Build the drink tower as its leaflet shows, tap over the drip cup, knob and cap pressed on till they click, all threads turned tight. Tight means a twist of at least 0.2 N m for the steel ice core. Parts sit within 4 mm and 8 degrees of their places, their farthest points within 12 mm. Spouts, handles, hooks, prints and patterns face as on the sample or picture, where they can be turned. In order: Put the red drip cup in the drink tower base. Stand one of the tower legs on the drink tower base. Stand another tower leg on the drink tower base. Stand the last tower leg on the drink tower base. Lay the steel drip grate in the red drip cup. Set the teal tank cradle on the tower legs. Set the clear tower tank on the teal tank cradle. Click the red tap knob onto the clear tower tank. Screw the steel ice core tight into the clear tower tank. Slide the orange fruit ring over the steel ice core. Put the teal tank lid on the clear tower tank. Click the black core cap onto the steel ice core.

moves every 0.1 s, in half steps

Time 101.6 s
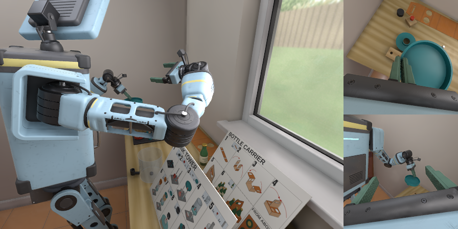C524 R478537459415507553546459579110e502560360 L419600550551581530550500414005e332603519

hold
hold
L505502493500502500500
L514506485500506500500
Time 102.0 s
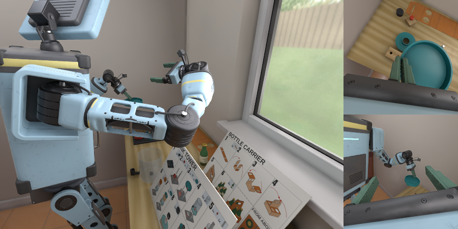C524 R478537459415506553546459579110e502560360 L420601549551581529549500413005e332603519

L527510471500510498500
L541516456500514498500
L555522442500520500500
L565526430498524500500
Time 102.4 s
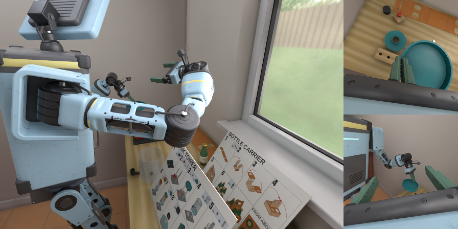C524 R478537459415506553546459579110e502560360 L430605538554581523538501408005e336605519

L572530422498526498500e551522489
L573530420500528498500e554524482
L571530420500528498500e554520482
L568526425500526498500e552516483
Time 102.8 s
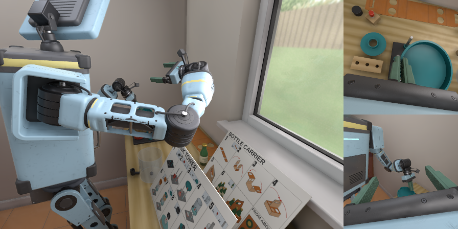C524 R478537459415507553546459579110e502560360 L445612522558581512519500402005e348609517

L556526435498522500500
L544520450498518500500
L531512466500512498500
L519506478500508498500
